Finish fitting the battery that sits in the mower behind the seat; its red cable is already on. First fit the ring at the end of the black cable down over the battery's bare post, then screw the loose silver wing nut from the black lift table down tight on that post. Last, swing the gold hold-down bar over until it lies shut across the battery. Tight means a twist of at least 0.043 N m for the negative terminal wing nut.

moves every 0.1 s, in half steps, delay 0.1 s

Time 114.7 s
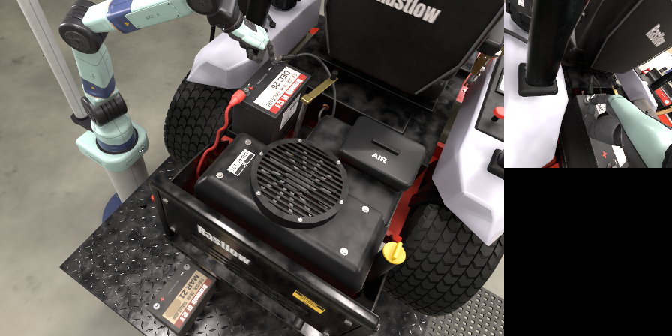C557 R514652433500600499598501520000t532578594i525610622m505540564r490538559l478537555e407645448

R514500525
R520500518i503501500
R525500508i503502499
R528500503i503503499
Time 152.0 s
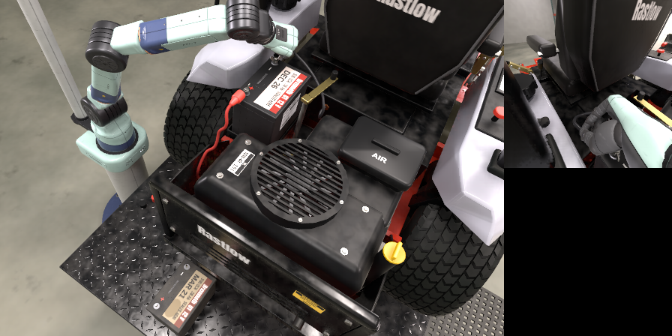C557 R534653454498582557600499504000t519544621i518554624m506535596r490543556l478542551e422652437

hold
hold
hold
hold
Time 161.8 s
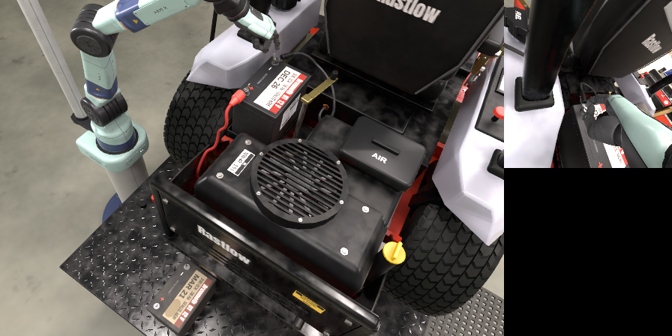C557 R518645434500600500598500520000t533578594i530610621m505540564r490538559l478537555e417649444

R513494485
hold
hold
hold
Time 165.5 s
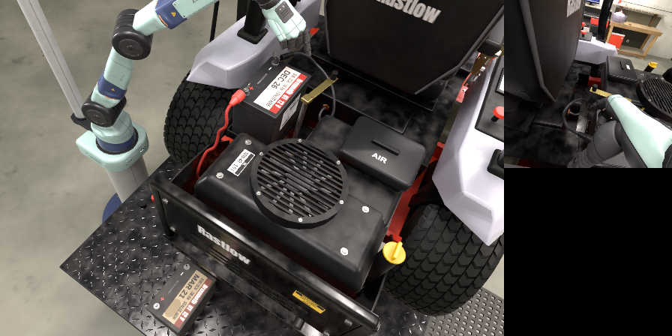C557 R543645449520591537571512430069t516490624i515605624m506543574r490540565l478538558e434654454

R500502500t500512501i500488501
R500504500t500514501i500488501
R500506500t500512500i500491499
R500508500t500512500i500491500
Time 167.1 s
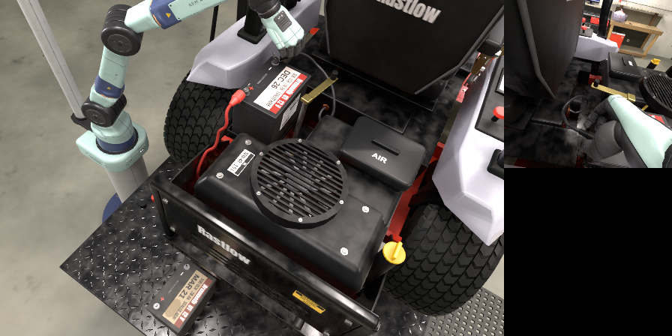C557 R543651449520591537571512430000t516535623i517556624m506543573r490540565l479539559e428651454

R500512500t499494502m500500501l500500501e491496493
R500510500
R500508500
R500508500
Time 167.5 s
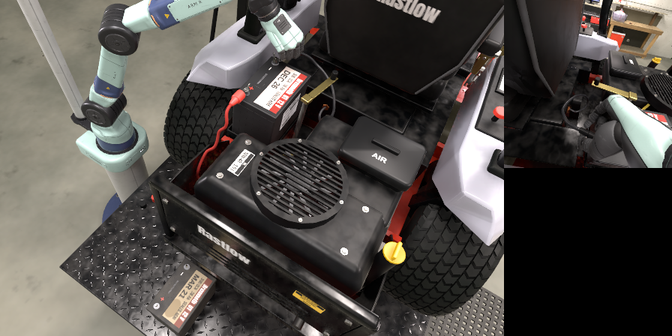C557 R543653449520591537570512430007t515531624i515563625m506544574r490540566l479539560e426650453

R500508500
R500508500
R500508500
R500506500
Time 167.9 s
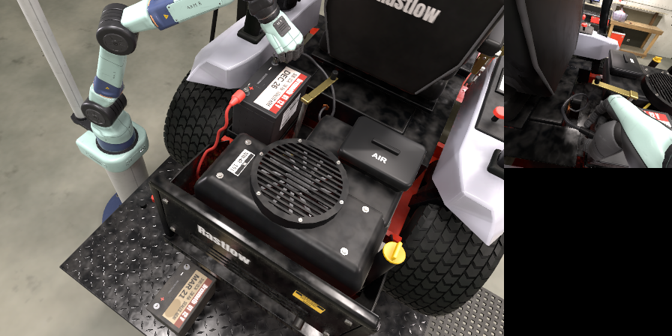C557 R543655449520591537571512430008t515530624i515563625m506544574r490540566l479539560e425650453

R500506500
R500506500
hold
hold
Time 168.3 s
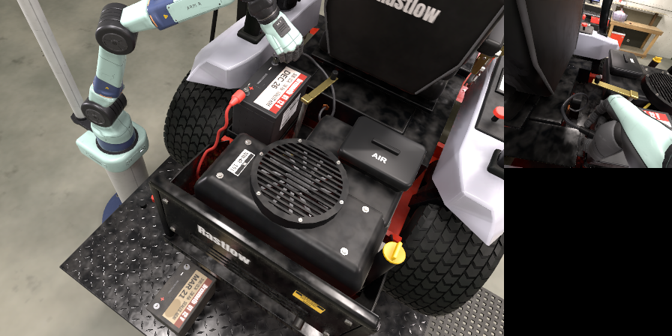C557 R542655449520591536571512430008t515530624i515563625m506544574r490540566l479539559e425650453

hold
Rt500505500i500495500
hold
Rt500505500i501495500
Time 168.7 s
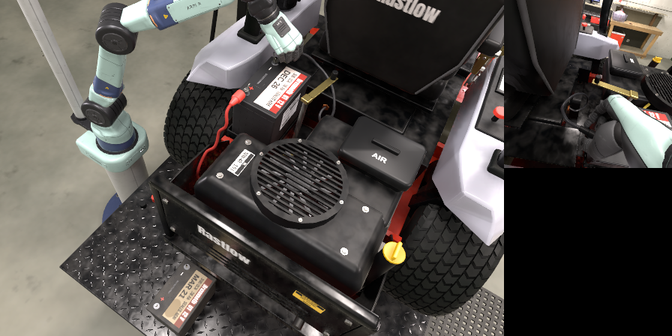C557 R542655449520591536571512430005t515532624i515561626m506543574r490540566l479539559e425650453

Rt500505500i500499500
Rt500503499i500496499
Rt501509497i502489496m500500498r500500498l500500499
Rt501515494i503482493m500500497r500500497l500500497
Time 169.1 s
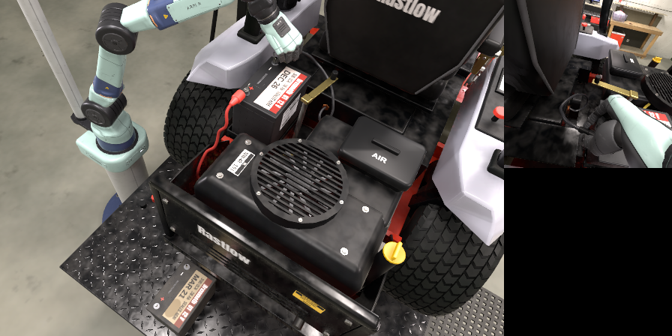C557 R542655449520591536571512430001t515536625i516560626m506543574r490540566l479539559e425650453

Rt502518493i504481492m500500497
Ri503482493m500500497r500500497
Rm500500497r500500497l501501498
Rm500500497l501501498
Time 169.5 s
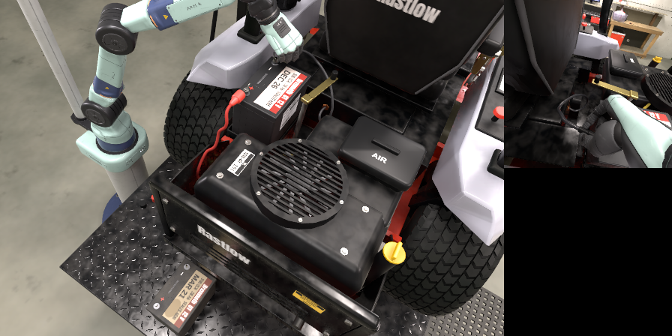C557 R543655448520591536571512430000t516536624i516558625m506544570r490540563l479539557e425650453

Rm500500497r500500497l500501498
hold
Rm500500497r500500497l500500498
hold
Rm500500497r500501497l500501498
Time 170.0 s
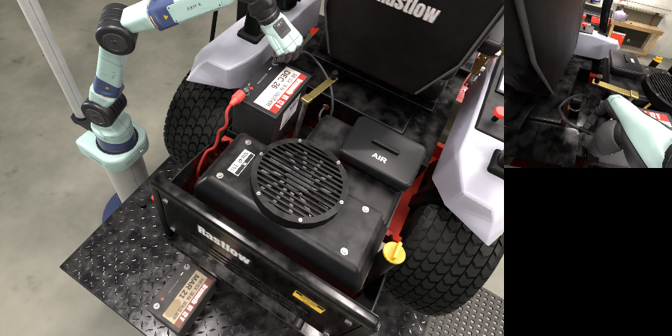C557 R543655448520591536571512430000t516536624i516558625m506544565r490540559l479541554e425650453

hold
R498500502
R496496502m500501499r499501499l500500498
R496492500
R498488500
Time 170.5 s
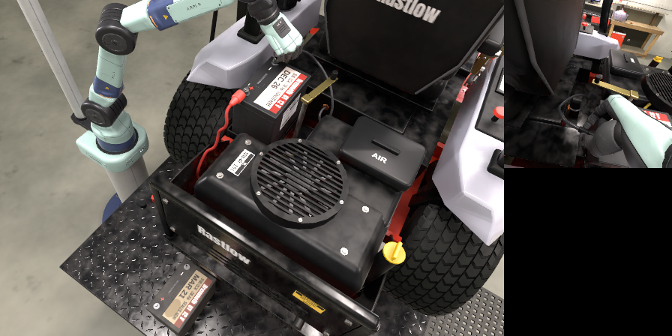C557 R542655448520591537571512430000t516536624i516558625m506545563r490541556l478542552e425650453

R498488500t501514495i503484494r500502499
R500488500t500509497i502490497m500500499
Rt500507498i501492498
R500494500
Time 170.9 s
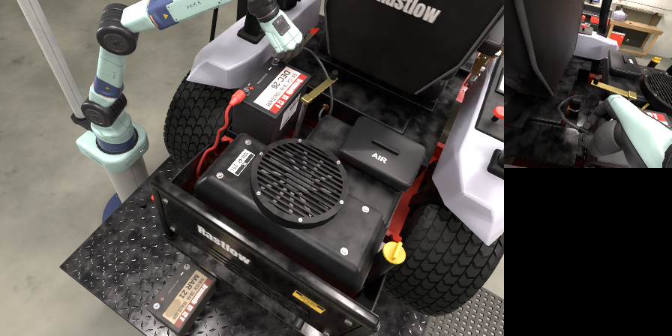C557 R542653448520591537570512430001t515536624i516558626m507545562r490543556l478542551e426650453

Ri501491497
hold
Ri502489496
Ri501491497
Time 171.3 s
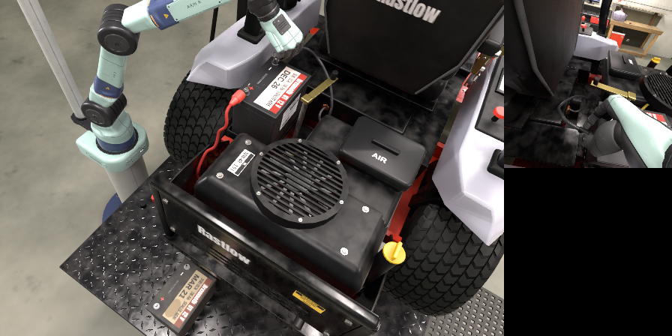C557 R542653448520591537570512430000t515536624i516558626m507545562r490543556l478542551e426650453

hold
hold
R500502500502500496500m500500501
R498504500505500492500
R498504500507500491500
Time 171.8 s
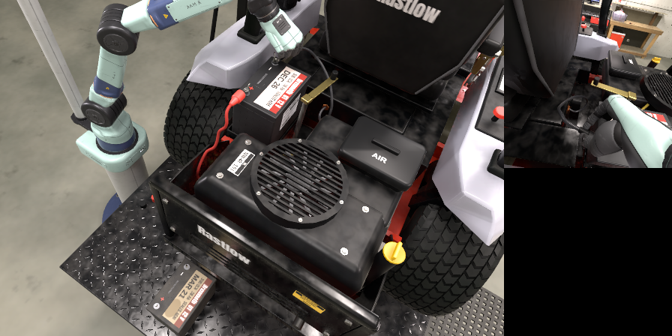C557 R542653448522590538571512430000t515536624i516558626m507545563r490543556l478542551e425650453

R498506500509500491500t501509497i502489496
R498504500507500493500t501508498i502490497
R498502498505500494500t500507498i501491497
Rt500508498i501490497
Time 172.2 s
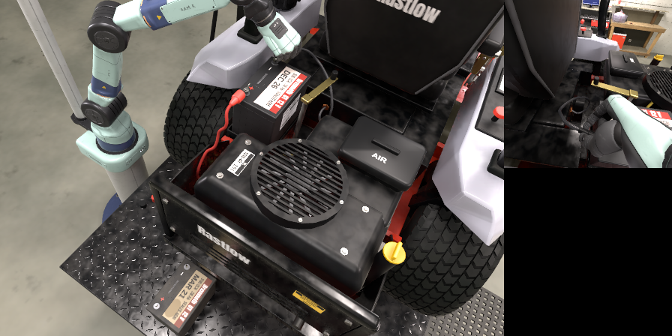C557 R542654448526587541571511431000t515536624i516558626m507545563r490543556l478542551e420648453

Rt500509497i502488496
Rt500511496i502486495
hold
Rt500512496i502485495
hold
R500502500
R500504502494500501500
R502506502488498505500t501513496i503485494
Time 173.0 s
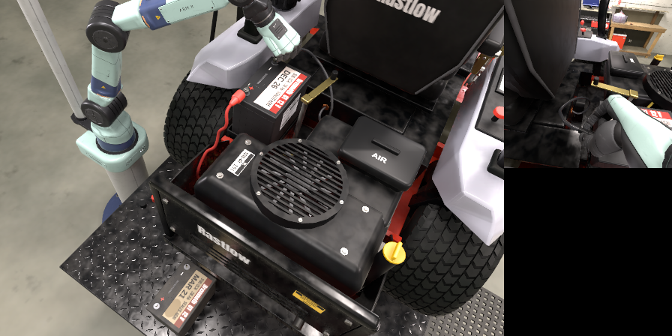C557 R542654448527587541571511431000t515537624i516558626m507545563r490543556l478542551e420648453

R502508504485496509500t500515495i503483493
R502508502485496511500t500516494i503481492
R502506502489496509500t500513496i502486495
Rr500500501
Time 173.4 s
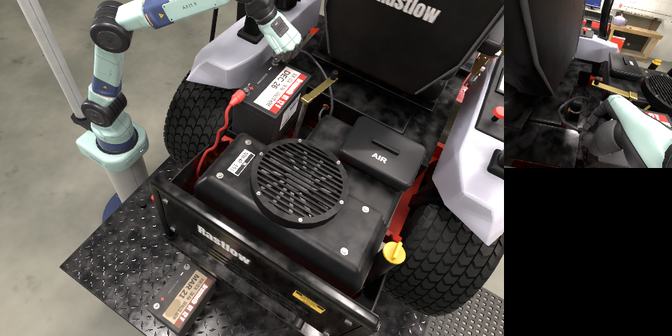C557 R542655448522592534572509431000t516538624i516556625m507545563r490543556l478542551e424649454

R500506500m500500501l500500501
hold
hold
R502506502495498506500t499509497i502488496
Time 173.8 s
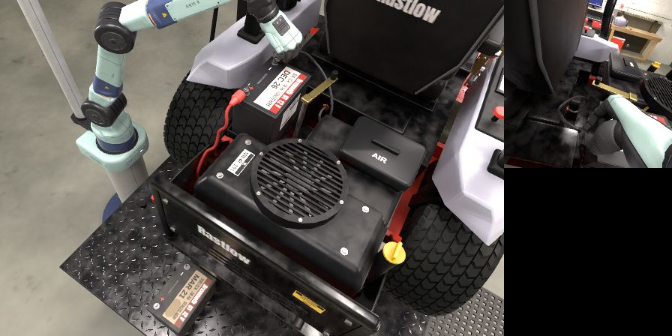C557 R542655448520592533572509432000t517538624i516557626m507545564r490543557l478542552e424649454

R502508502491496509500t500503499i501496499
R504510502489494513500t500499500i500501500
R504510502489494511500t500497500i500503500
R504510502t499495500i499504499
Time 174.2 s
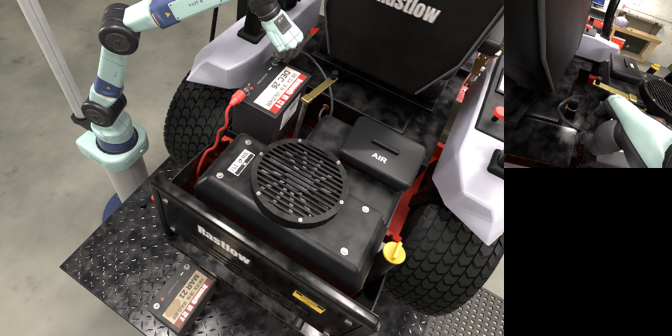C557 R542655448515595529574509433000t517537624i516559626m507545564r490543557l478542552e429651454

R502506502496498504500t498494500i499504499m500500502r500499502l500500501
Rm500499507r500497504l501498505
Rt499498500i500501500m500500505r500499503l500498503
Rr500497504l501497504
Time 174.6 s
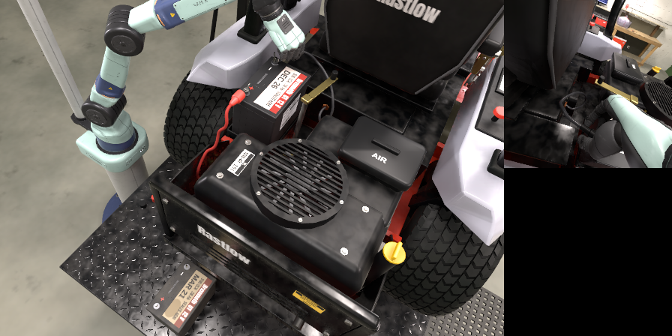C557 R542656449512596526574509434008t516531624i515564625m507544568r490541560l478541555e430652454

Rm500500502r500498503l501499503
Rr500498503l501499504
Rr500500502l500500502
Ri500499500m499500502
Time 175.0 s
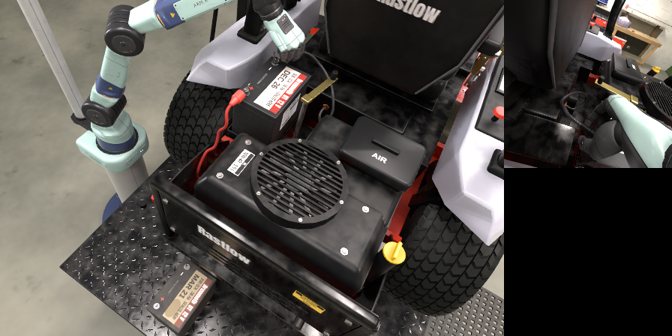C557 R542656449512596526574509434008t516531624i515564625m507544571r490539564l479539559e430652454

Rt499503500i500496500m499500503r500501502l500500501
Rt499504500i500495500
Ri500499500m500500502
Rt500504500
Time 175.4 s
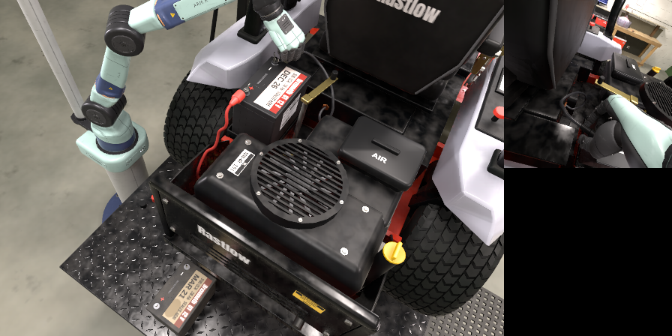C557 R542656449512596526574509434003t515534624i515561626m506544574r490540566l479539560e430652454

Rt500504500
hold
Rt500504500
Rt500504500
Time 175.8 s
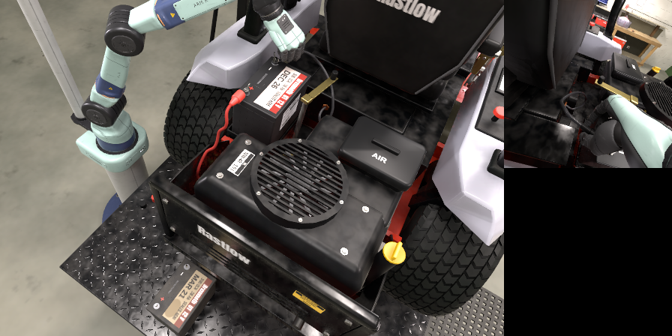C557 R542656449512596526574509434000t515538624i515563626m506544574r490540566l479539560e430652454

Rt500504500
Rt501503499i501494499l500500499
Rt501507497i502488497m500500497r500501498l501501498
Rt501512495i502484495r500500497l501500497
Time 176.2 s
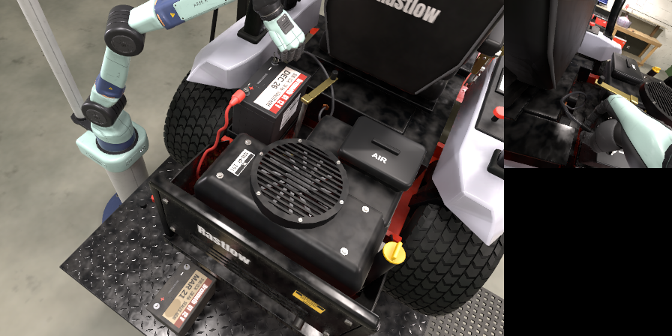C557 R542656449512596526574509434000t515539624i516561626m506544574r490540565l479539559e430652454

Rt501513495i502486495m500500497l501501497
Ri502488496m500500497r500500497
Rt500507498i501493498m500500497r500500497l501500498
Rt500505498i501495498m500500497l500500498
Rm500500497r500500497l500500498
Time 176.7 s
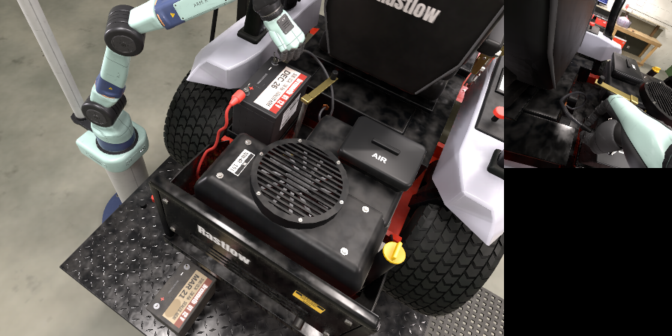C557 R542656449512596526574509434000t516540624i516560625m506544569r490540561l479539556e430652454

Rm500500497l500501498
Ri501494499m500500497r500501498
hold
hold
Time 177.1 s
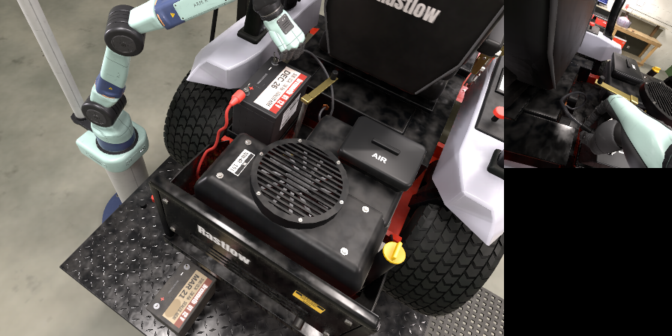C557 R542656449512596526574509434000t516540624i516560625m506544566r491540559l479540553e430652454

R500498500r499502500
R500494500
R500490500
R500488500
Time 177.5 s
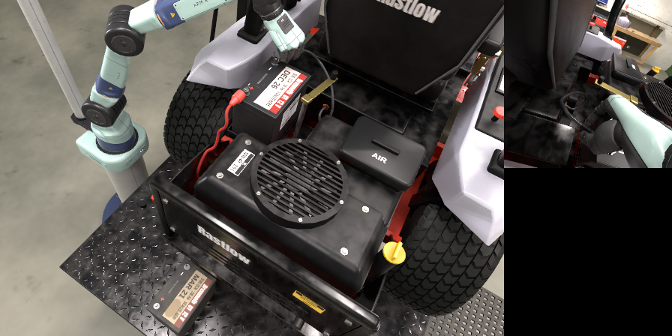C557 R542656449512596526574509434000t516540624i516560626m506544565r490542558l479540553e430652454

R498486500
R500488500
R500490500
R500492500t500507498i501493498r500500499l500501499
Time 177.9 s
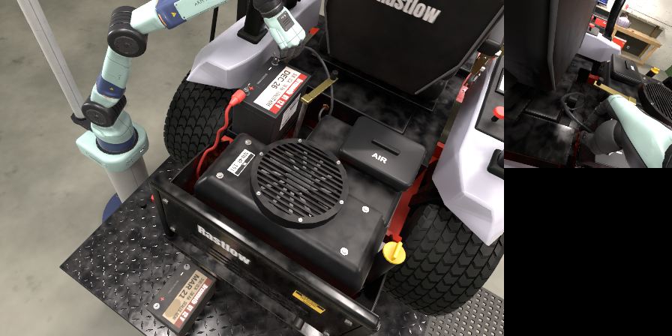C557 R542654448512596526574509434000t515540624i516560626m506544565r490542558l479540553e432653454

Rt500508498i501492497m500500499
Rt500509497i501490496r500501498
Rt501511496i502489496m500501498l500500499
Rt501512496i502487496
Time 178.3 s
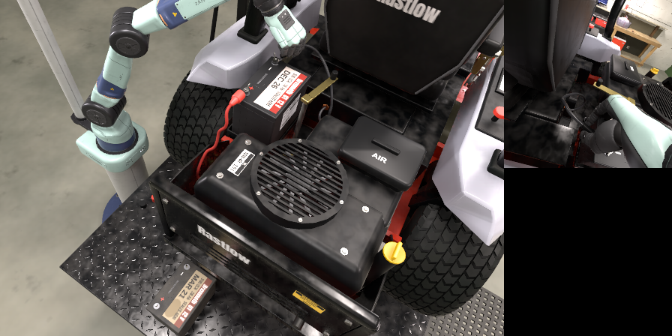C557 R542653448512596526574509434000t515541624i516560625m506544564r490543557l478541552e432653454

Rt501512496r500500499
hold
Ri502486495l500501499
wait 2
R498502500502500496500
R498506498507500495500
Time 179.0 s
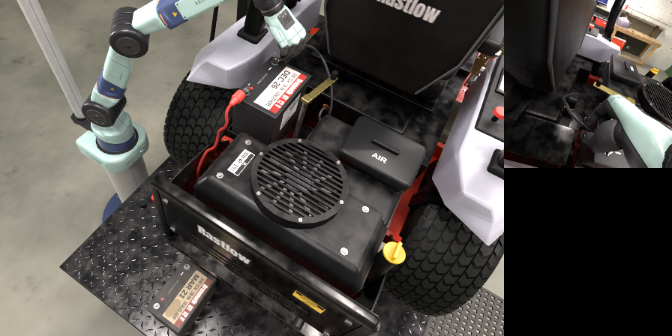C557 R542653448512596526574509434000t515541624i516559625m506545563r490543556l478542551e432652454

R498508498511500491500
R498508498511500491500
R498504500509500493500
R498504498507500495500
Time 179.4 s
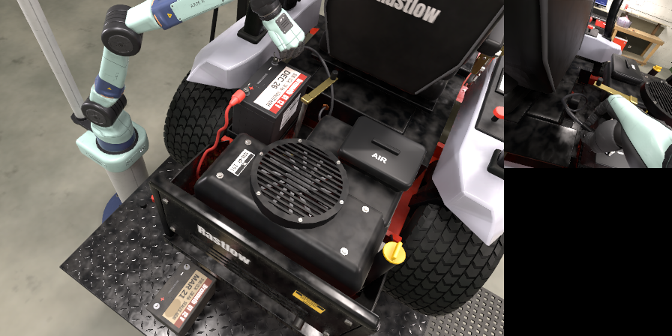C557 R542654448517593532575509434000t516541624i516559625m506545563r490543556l478542551e426650453

hold
Rt500509496i502489496
Rt500511496i502487496
Rt499506498i501492498m500500499
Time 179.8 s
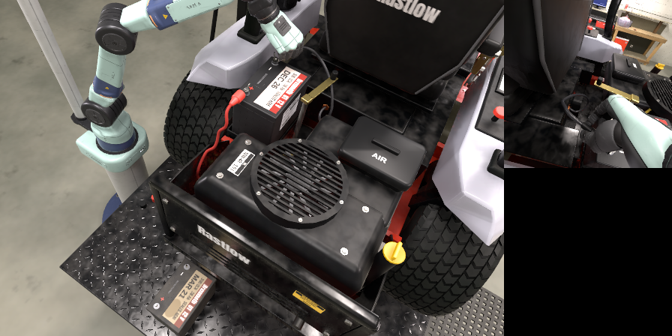C557 R542655448518592534575509434000t516541624i516559625m506545563r490543556l478542551e425650453

Rt499504499i501495499m500499500
Ri501494498r499499503l501499501
Rm500500501
hold
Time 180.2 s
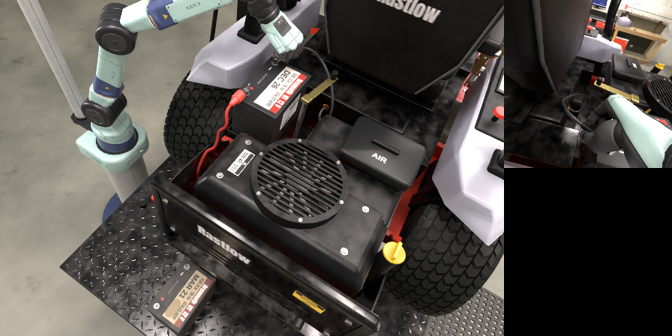C557 R542655448518592534575509434000t516541624i516560625m506544563r490542557l478542551e425650453

Rr500500503
hold
Rr500500503
Rr500500503
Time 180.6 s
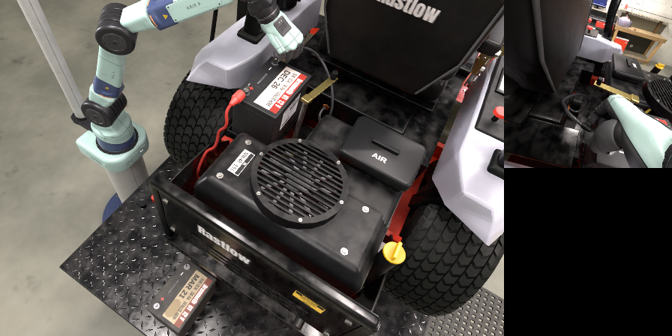C557 R542655448518592534575509434000t516541624i516560625m506545564r489542561l478541552e425650453

hold
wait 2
R500500500r500497503
hold
R500502500r500497504
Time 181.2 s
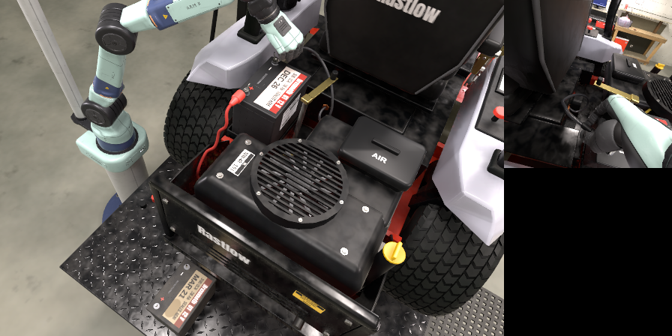C557 R542655448518592534575509434000t516541624i516560625m506545564r490540565l478541552e425650453

Rr501498504
Rr501498504
Rr500498504
hold
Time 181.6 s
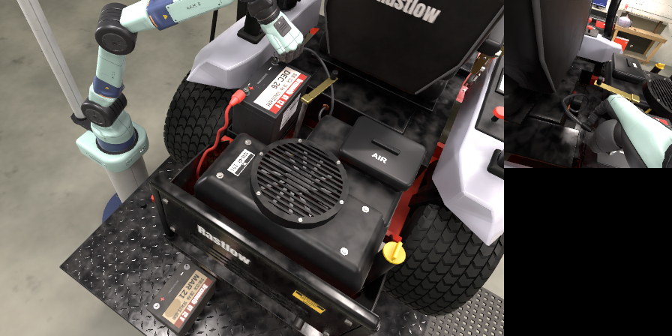C557 R542655448518592534575509434000t516541624i516560625m506545564r491537569l478541552e425650453

Rr500498504
Rr500498504
Rr500498504
Rr500498504
Rr501498504
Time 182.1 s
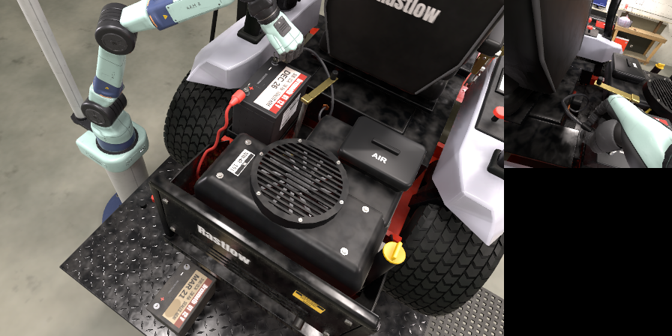C557 R542655448518592534575509434000t516541624i516560625m506545564r490533578l479541552e425650453

Rr501498504
Rr500498504
hold
Rr500499505
Rr500500506
Rr500502507
Rr500503508
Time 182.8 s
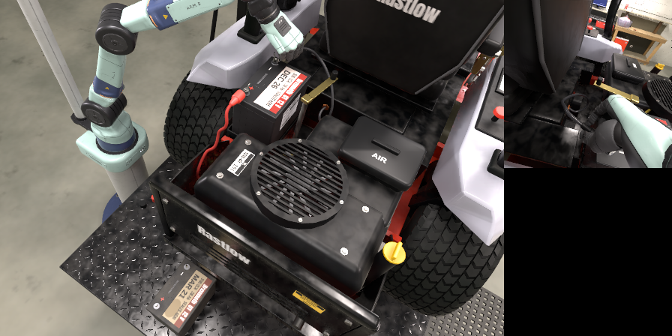C557 R542655448518593533575509434000t516540624i516560625m506545564r491529582l479541552e425650453

Rr500504509
Rr499505510
R500504502500500498500
R500504502497500494500
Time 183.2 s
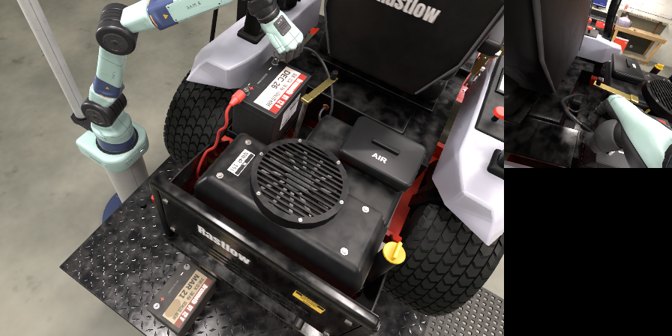C557 R542654448518593533575509434000t516541624i516560626m506545564r491530585l479541552e425650453

R500504504495500491500
R500504504491500487500
R500506504491500487500
Rr501500498
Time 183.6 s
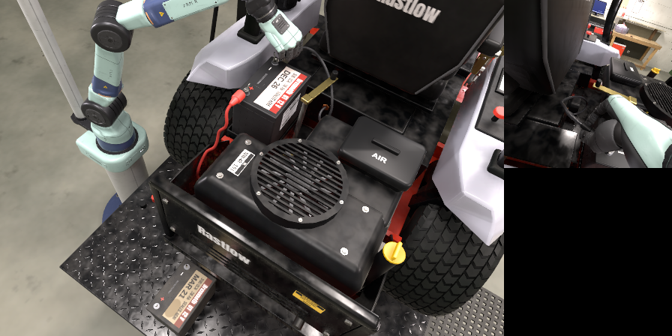C557 R542654448523593528575501434000t516541624i516561626m506545564r491530586l479541552e421648454

R502506502499500494500r501500497
hold
Ri501494498
Rt499504499r500501502
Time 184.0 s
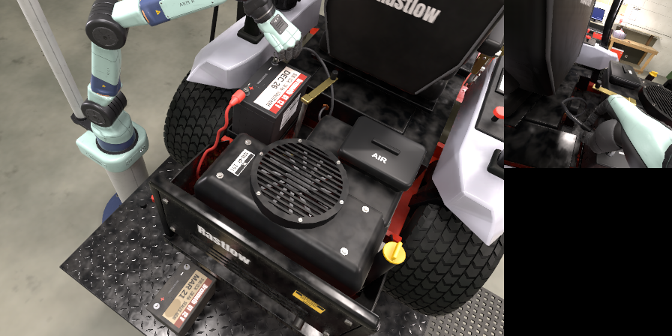C557 R542655448525593527575499434000t516540624i516560625m506545564r492530581l479541552e419647455

hold
R500502500506500503500
R502502500509500507500
R502502500513500509500
R502502500513500509500
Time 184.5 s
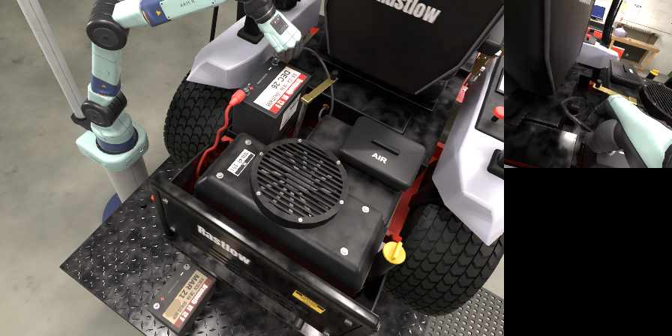C557 R542655448523593530575503434000t516540624i516560625m506545564r492530581l479541552e422648454

R502502498515500509500
R502502498515500509500
R502502498515500509500
R502502500513500509500
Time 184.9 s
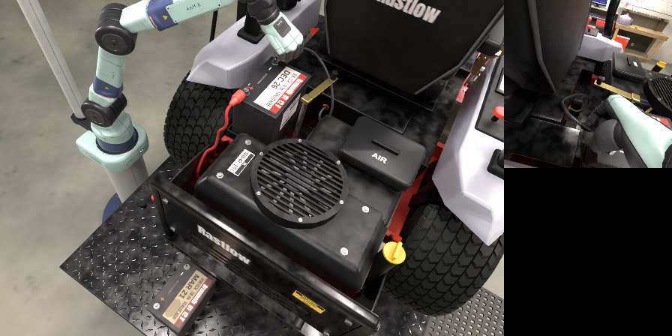C557 R542655448517591537574513434000t516540624i516560625m506545564r492530581l479541552e427651452

hold
R500502500
hold
R500502500502500500500
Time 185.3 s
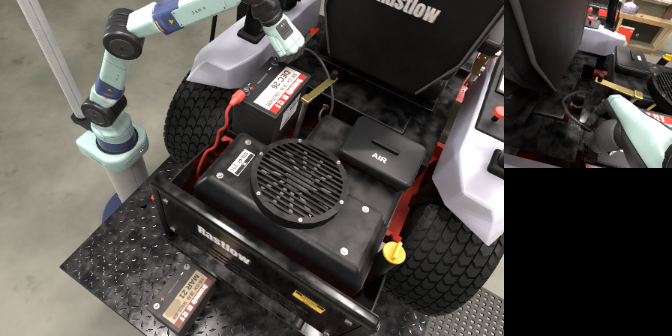C557 R542655448514590541574519435000t516540624i516560625m506545564r492530581l479541552e430652451

hold
hold
R500502500494498499500t500503499i501495499r500501502
R500504500488498499500t500501500i500498500r500500501
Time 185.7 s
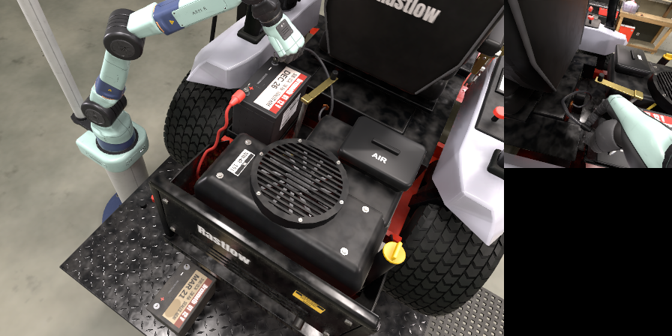C557 R542655448513590542574519435000t516540624i516560625m506545564r492530581l479541552e430652451

R500504502484498499500t500499500i500501500r500501500
R500504502484500499500t500497500i500503500r500501500
R500502502486500499500t500495500i500505500r500500501
R500502502490500499500t499484499i500512499m500501503r499503496l500499503
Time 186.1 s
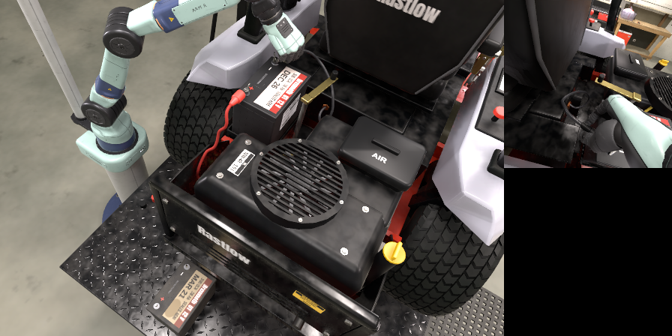C557 R542656448513593533574513434001t516538625i515563626m506545564r492530580l479541552e429651453

R500500502492500499500t499487500i499512499m500499506r498507489l500498505
R500496502494500497500i499506500m500499504r498509488l500498505
R500480502i500497500m500500505r499505494l500499504
R498462500498498498500m500499505l500500502
